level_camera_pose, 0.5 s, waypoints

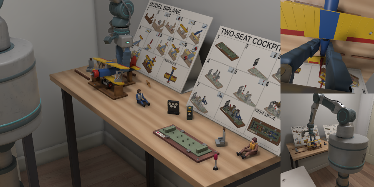R -104 654 1806, -6 100 -3, -43 0 90, 22. Base. Camera 726, -2 39 92, 100 4 0
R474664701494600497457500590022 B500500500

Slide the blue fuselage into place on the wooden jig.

R473664700496600498456500590020
